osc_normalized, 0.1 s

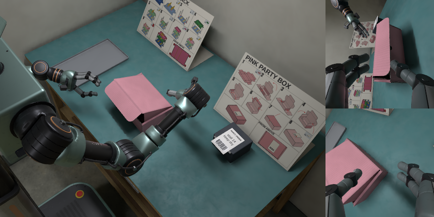R 623 -144 163, 24 59 -77, 61 -71 -36, 69, tips 0 -44 145, 12 43 147, -12 43 147. L 389 134 154, 61 -74 -27, -38 3 -93, 40, tips 0 29 145, 12 -28 146, -12 -28 146. Base. Camera -4 -785 1231, 40 47 -79, 77 -64 0

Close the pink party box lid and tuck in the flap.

[0.028, 0.126, -0.046, 0.054, 0.057, -0.012, -0.10, 0.000, 0.000, 0.000, 0.000, 0.000, 0.000, 0.000, 0.000, 0.000, 0.012, -0.034, -0.065, -0.015, -0.127, -0.011, 0.37, 0.000, 0.000, 0.000, 0.000, 0.000, 0.000, 0.000, 0.000, 0.000, 0.000, 0.000, 0.000]
